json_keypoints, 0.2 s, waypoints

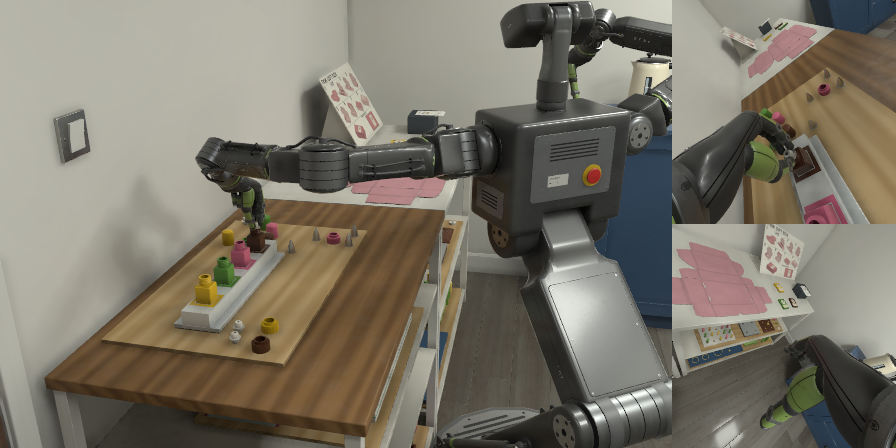R 383 -306 314, 0 0 -100, 100 0 0, 96, tips 15 -12 123, 21 106 124, 4 106 125, -13 107 122, -28 104 102. L 294 600 117, -1 -8 -100, -81 58 -4, 9, tips 15 -34 124, 24 -57 125, 6 -59 125, -10 -43 56, -22 -41 51. Base. Camera -1220 925 707, 88 -31 -36, -34 -94 -3
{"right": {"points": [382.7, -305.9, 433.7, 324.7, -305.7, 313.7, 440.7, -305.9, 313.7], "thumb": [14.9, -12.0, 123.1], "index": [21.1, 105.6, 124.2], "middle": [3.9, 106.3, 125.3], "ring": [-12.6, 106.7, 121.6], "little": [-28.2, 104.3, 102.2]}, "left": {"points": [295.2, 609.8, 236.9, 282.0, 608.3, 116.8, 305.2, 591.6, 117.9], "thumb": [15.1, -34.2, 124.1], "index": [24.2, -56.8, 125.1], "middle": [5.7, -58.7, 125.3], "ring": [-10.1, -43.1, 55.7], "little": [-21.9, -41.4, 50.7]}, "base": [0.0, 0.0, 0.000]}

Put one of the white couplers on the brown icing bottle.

{"right": {"points": [382.9, -305.8, 433.7, 324.9, -305.5, 313.7, 440.9, -305.7, 313.7]}, "left": {"points": [295.3, 609.8, 237.0, 285.5, 605.7, 117.1, 301.8, 594.1, 117.8], "thumb": [15.1, -39.2, 122.1], "index": [23.2, -54.8, 124.1], "middle": [5.7, -54.7, 123.3], "ring": [-10.2, -43.4, 55.5], "little": [-21.5, -41.4, 50.7]}, "base": [0.2, 0.1, 0.000]}
